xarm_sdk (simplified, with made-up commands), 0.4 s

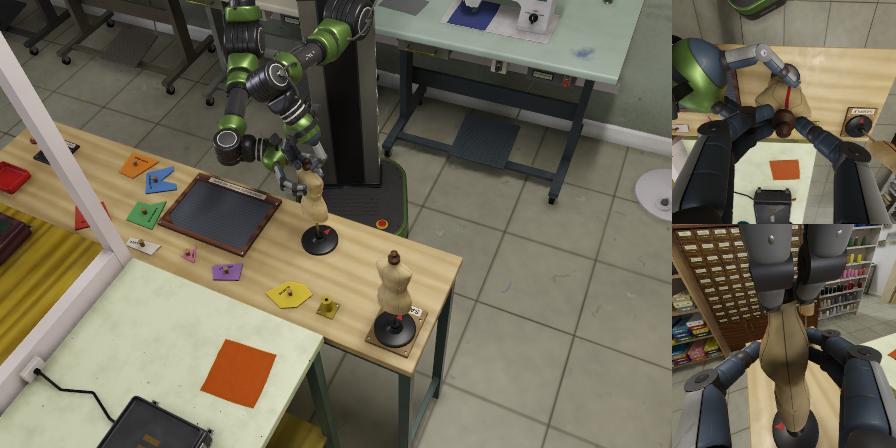R 688 -25 240, 64 75 -17, 76 -65 0, 42, tips 0 -31 145, 12 29 146, -12 29 146. L 694 -25 306, -1 -1 -100, 46 89 -2, 22, tips 0 20 145, 12 -19 147, -12 -19 146. Base. Camera 1709 183 1338, -62 -10 -78, -5 100 -8
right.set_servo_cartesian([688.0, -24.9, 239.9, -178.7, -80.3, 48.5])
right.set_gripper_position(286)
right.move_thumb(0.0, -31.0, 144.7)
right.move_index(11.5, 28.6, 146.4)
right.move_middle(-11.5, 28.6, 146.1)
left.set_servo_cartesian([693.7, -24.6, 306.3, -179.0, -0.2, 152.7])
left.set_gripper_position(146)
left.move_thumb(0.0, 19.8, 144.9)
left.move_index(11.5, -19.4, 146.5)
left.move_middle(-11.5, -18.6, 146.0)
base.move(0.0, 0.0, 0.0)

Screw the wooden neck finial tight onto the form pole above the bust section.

right.set_servo_cartesian([687.8, -25.5, 238.7, -178.3, -80.3, 47.4])
right.set_gripper_position(187)
right.move_thumb(0.0, 3.2, 131.6)
right.move_index(11.5, 0.4, 136.1)
right.move_middle(-11.5, 1.8, 136.9)
left.set_servo_cartesian([694.5, -24.4, 307.7, -179.8, -0.4, 143.8])
left.set_gripper_position(8)
left.move_thumb(0.0, 4.1, 138.7)
left.move_index(11.5, -6.9, 142.6)
left.move_middle(-11.5, -6.9, 142.4)
base.move(-0.1, -0.1, 0.0)
